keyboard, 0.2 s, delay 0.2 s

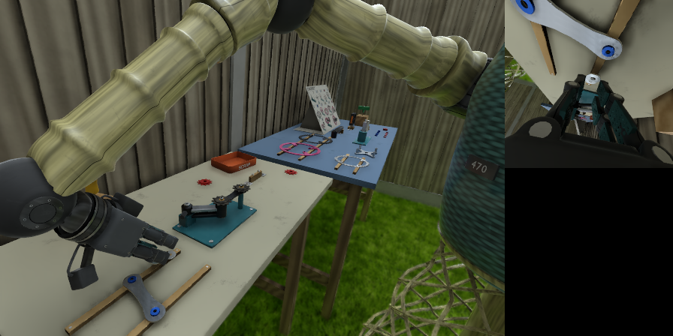R -155 319 384, 36 73 58, -85 0 52, 23. Camera 369, 2 38 93, 100 -6 0

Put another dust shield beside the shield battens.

> f5 x2
